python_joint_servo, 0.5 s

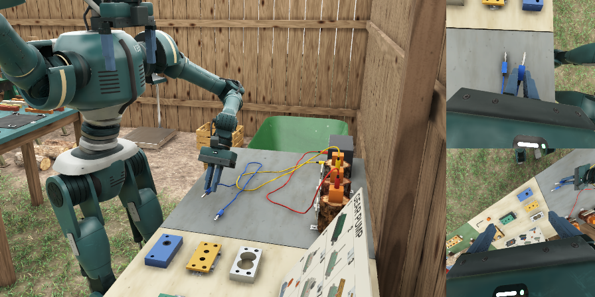R joints 142 44 -106 101 -50 104 -123, 371 -198 501, 0 0 -100, 0 100 0, 110. L joints 45 49 -73 116 -111 57 -25, 369 86 80, 6 -51 -86, -100 -10 -1, 13. Torso joints 466. Base. Camera 1039 -828 626, -53 78 -35, 83 56 -1
right.servo_j([2.480, 0.767, -1.854, 1.760, -0.872, 1.814, -2.155])
right.gripper.move(0.110)
left.servo_j([0.784, 0.858, -1.272, 2.016, -1.938, 0.996, -0.445])
left.gripper.move(0.013)
torso.move(0.466)
base.move(0.000, 0.000, 0.000)

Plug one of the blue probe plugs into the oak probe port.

left.servo_j([1.134, 0.791, -1.330, 1.810, -1.855, 1.537, -0.762])
left.gripper.move(0.000)
